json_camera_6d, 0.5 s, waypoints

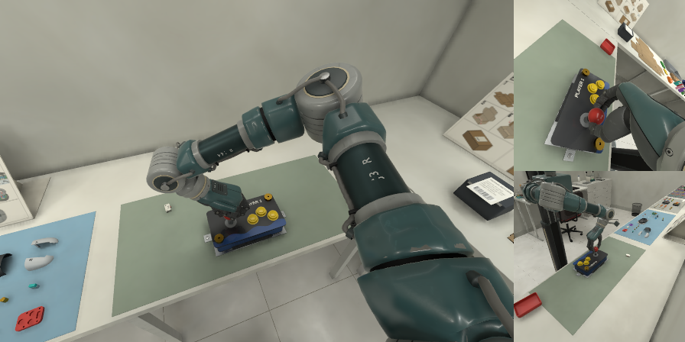R -75 112 598, 0 70 72, 99 -11 12, 27, tips 16 25 124, 24 67 126, 6 67 125, -10 42 56, -22 41 51. Base. Head -20 46. Camera 609, 0 -70 -72
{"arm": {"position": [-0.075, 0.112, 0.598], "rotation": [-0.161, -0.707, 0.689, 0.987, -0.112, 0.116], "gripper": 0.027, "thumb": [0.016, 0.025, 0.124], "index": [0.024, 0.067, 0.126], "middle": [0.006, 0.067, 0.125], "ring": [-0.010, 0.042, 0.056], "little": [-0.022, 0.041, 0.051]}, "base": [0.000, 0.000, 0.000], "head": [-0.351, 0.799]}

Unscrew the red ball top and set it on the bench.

{"arm": {"position": [-0.075, 0.109, 0.597], "rotation": [-0.888, -0.332, 0.319, 0.461, -0.640, 0.615], "gripper": 0.012, "thumb": [0.016, 0.043, 0.119], "index": [0.023, 0.057, 0.122], "middle": [0.006, 0.059, 0.122], "ring": [-0.010, 0.042, 0.056], "little": [-0.021, 0.041, 0.052]}, "base": [0.000, 0.000, 0.000], "head": [-0.352, 0.799]}
